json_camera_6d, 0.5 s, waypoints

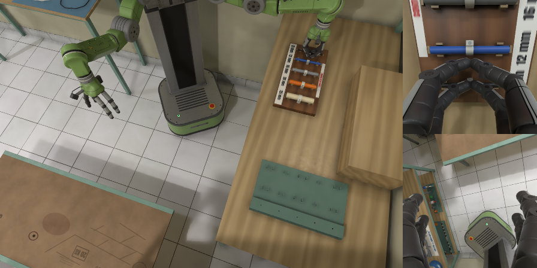R -423 -113 1135, 12 66 74, -81 -36 46, 126, tips 18 -74 147, 18 74 147, -18 74 147, -18 -74 147. L 530 -395 1285, 1 53 84, -93 -30 20, 0, tips 18 7 146, 18 -6 147, -18 -5 145, -18 8 147. Base. Camera 1094, -7 -41 -91
{"right": {"position": [-0.423, -0.113, 1.135], "rotation": [-0.569, 0.662, -0.489, -0.813, -0.362, 0.455], "gripper": 0.126, "thumb": [0.018, -0.074, 0.147], "index": [0.018, 0.074, 0.147], "middle": [-0.018, 0.074, 0.147], "ring": [-0.018, -0.074, 0.147]}, "left": {"position": [0.530, -0.395, 1.285], "rotation": [-0.361, 0.791, -0.495, -0.932, -0.298, 0.204], "gripper": 0.000, "thumb": [0.018, 0.007, 0.146], "index": [0.018, -0.006, 0.147], "middle": [-0.018, -0.005, 0.145], "ring": [-0.018, 0.008, 0.147]}, "base": [0.000, 0.000, 0.000]}

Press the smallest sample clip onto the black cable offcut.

{"right": {"position": [-0.422, -0.114, 1.134], "rotation": [-0.569, 0.661, -0.489, -0.813, -0.362, 0.455], "gripper": 0.126, "thumb": [0.018, -0.074, 0.147], "index": [0.018, 0.074, 0.147], "middle": [-0.018, 0.074, 0.147], "ring": [-0.018, -0.074, 0.147]}, "left": {"position": [0.530, -0.397, 1.282], "rotation": [-0.338, 0.794, -0.505, -0.941, -0.278, 0.193], "gripper": 0.000, "thumb": [0.018, 0.004, 0.145], "index": [0.018, -0.003, 0.145], "middle": [-0.018, -0.001, 0.145], "ring": [-0.018, 0.003, 0.145]}, "base": [0.000, 0.000, 0.000]}
